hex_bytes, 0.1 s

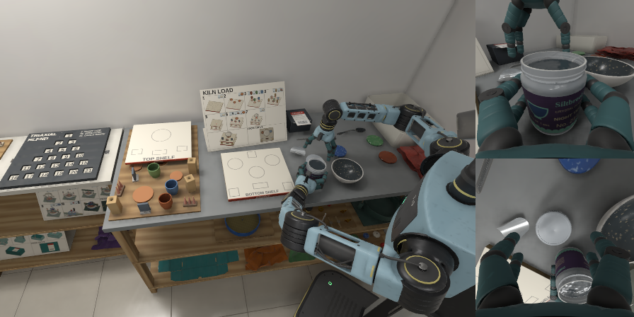R 391 828 869, 0 100 0, 74 0 -68, 104, tips 19 -60 131, 19 61 132, -19 61 132, -19 -61 132. L 359 867 767, 58 9 81, 81 0 -58, 77, tips 19 45 131, 19 -48 131, -19 -48 131, -19 45 132. Base. Camera 918, 1 72 70, 100 -2 0

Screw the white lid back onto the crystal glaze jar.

8067F884F7FF7FE8943608008118058008008008008008008008187FF800800800800800800720800800800800800800800800800800800800800800800
